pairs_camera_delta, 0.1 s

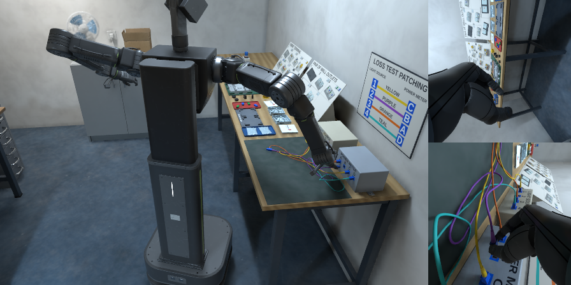R 509 99 1337, 72 54 43, -12 -51 85, 1, tips 13 29 104, 14 48 106, 6 37 53, -9 36 47, -18 35 43. L -445 -315 1723, 0 22 98, -100 1 0, 13, tips 12 -22 104, 13 -58 106, 5 -37 62, -8 -34 56, -18 -33 50. Base. Camera 836, -1 -86 -52

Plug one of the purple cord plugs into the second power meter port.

R: position x=+0 y=+0 z=+0 rotation rx=-0.2 ry=+0.0 rz=+0.0 grip=-1 thumb thumb_x=+1 thumb_y=+7 thumb_z=-1 index index_x=+1 index_y=-8 index_z=-3 middle middle_x=+0 middle_y=+0 middle_z=+0 ring ring_x=+0 ring_y=+0 ring_z=+0 little little_x=+0 little_y=+0 little_z=+0 | L: position x=+0 y=+0 z=+0 grip=+1 thumb thumb_x=+0 thumb_y=+0 thumb_z=+0 index index_x=+0 index_y=+0 index_z=+0 middle middle_x=+0 middle_y=+0 middle_z=+0 ring ring_x=+0 ring_y=+0 ring_z=+0 little little_x=+0 little_y=+0 little_z=+0
